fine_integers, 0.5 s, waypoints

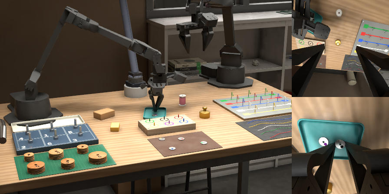R 258 -50 23, 0 0 -100, -90 43 0, 20. L 317 92 246, 2 3 -100, 5 100 3, 66. Camera 1783 -941 611, -84 46 -29, 49 87 -1
25834,-4980,2325,16791,-26486,9,2038,31686,9246,24575,752,31200,457,6600

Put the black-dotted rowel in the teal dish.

25841,-4975,1720,16789,-26496,0,1038,31691,9238,24563,749,31198,463,6600
